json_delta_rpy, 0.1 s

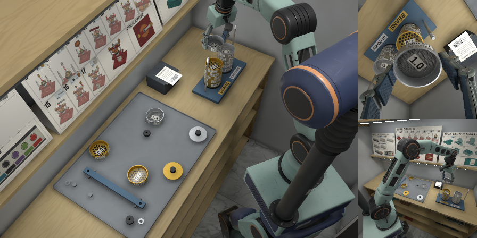R 641 29 295, 16 2 -99, -11 99 1, 79. Base. Camera -323 571 1252, 55 -22 -81, -37 -93 0

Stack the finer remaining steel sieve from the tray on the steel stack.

{"arm": {"position": {"x": 12.9, "y": -19.1, "z": -6.0}, "rotation": {"roll": 0.0, "pitch": -0.1, "yaw": -2.1}, "grip": 0.52}}
